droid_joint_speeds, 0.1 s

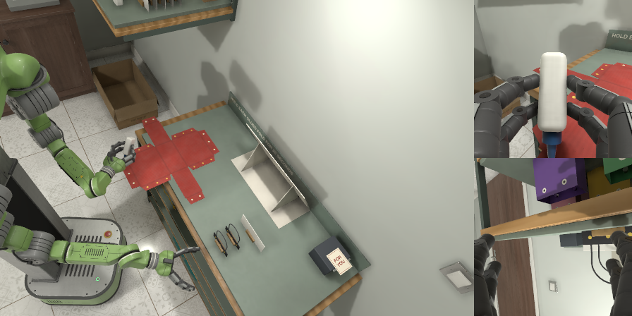R joints 1 -18 32 75 2 -25 -75, 644 -218 845, 93 -5 -37, 8 99 8, 126, tips 18 -74 147, 18 74 147, -18 74 147, -18 -74 147. L joints -41 -47 39 88 -25 -140 -114, 309 309 891, 34 93 -12, 94 -34 0, 25, tips 18 20 146, 18 -21 146, -18 -20 146, -18 21 146. Torso joints 706. Base. Camera 621 -559 2108, 13 57 -81, 99 -2 15

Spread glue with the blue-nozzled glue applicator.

[0.00, -0.01, 0.00, 0.01, -0.01, 0.00, 0.01, 0.00, 0.000, 0.000, 0.000, 0.000, 0.000, 0.000, 0.000, 0.000, 0.000, 0.000, 0.000, 0.000, 0.01, 0.04, -0.05, -0.08, -0.01, 0.05, 0.06, 0.92, 0.000, 0.000, 0.000, 0.000, 0.000, 0.000, 0.000, 0.000, 0.000, 0.000, 0.000, 0.000, 0.000, 0.000, 0.000, 0.00]
